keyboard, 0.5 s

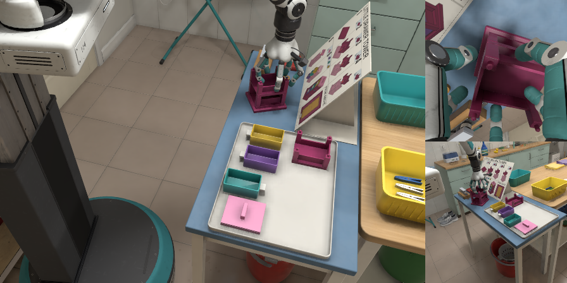R 231 735 1018, -1 100 -1, -91 0 41, 81, tips 0 -49 147, 47 -16 146, 28 39 146, -29 40 147, -46 -15 146. Base. Camera 830, 2 71 70, 100 -3 0

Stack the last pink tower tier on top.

> d24 r55 s50 i2 e5 l4 z8 thumb 0 -4 0 index 3 -1 0 middle 3 3 0 ring -2 3 0 little -4 -1 0
